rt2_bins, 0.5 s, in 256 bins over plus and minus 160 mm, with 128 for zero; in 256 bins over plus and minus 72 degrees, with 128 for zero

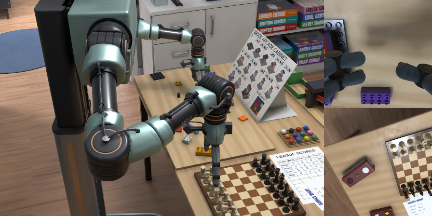R 350 -359 326, 0 0 -100, 0 100 0, 126, tips 0 -75 146, 12 74 147, -12 74 147. L 370 503 89, 0 1 -100, -27 96 0, 32, tips 0 28 130, 12 -21 131, -12 -21 131. Base. Camera 232 -1289 1107, -2 84 -54, 100 0 -3

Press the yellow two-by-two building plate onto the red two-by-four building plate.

0 128 128 128 128 128 128 0 128 128 128 128 128 128 128 128 128 105 164 117 128 128 124 207 128 125 128 128 129 127 128 129 128 128 128 128
